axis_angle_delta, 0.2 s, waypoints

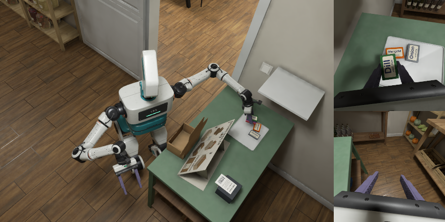R 515 -300 136, 71 0 -71, 0 -100 0, 80. L 371 707 46, 31 31 -90, 70 -71 0, 49. Base. Camera 1073 -485 1666, -51 32 -80, 45 89 7

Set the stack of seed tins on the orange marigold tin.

right position: 0.0 0.0 0.0
left position: 0.6 0.3 0.0; rotation: 0.00 0.00 1.00 9.0; gripper: 3.8
base: 0.0 0.0 0.0
